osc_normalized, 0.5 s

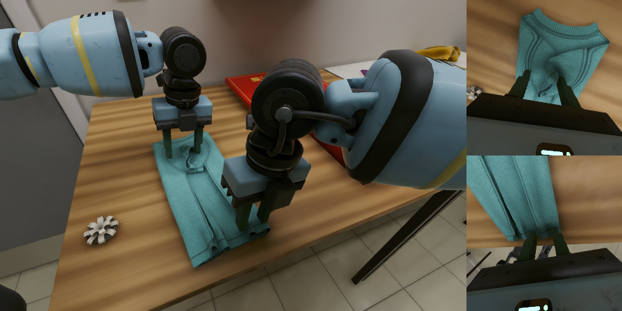R 424 53 40, -10 11 -99, 66 -74 -15, 31. L 554 247 35, -9 11 -99, 66 -73 -14, 54. Base. Head 17 41. Camera 227 25 349, 72 22 -66, 30 -95 0

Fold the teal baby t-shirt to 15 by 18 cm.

[-0.097, 0.110, -0.031, 0.000, 0.000, 0.000, 0.44, -0.123, 0.138, -0.007, 0.000, 0.000, 0.000, 0.01, 0.000, 0.000, 0.000, 0.000, 0.000]
